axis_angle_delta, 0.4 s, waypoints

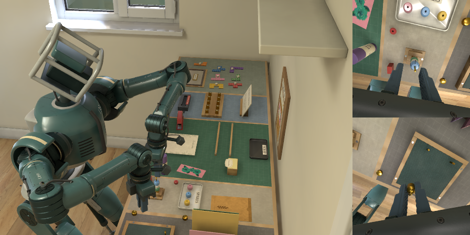R 386 -159 139, -1 -1 -100, 79 -62 0, 15. L 352 51 113, 0 1 -100, 19 -98 -1, 31. Base. Camera 853 -1018 1104, -31 78 -54, 93 36 -2

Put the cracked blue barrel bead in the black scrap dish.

right position: 0.0 0.0 0.0; gripper: 0.8
left position: -0.6 -1.1 0.0; rotation: -0.82 0.49 0.30 0.2
base: 0.0 0.0 0.0
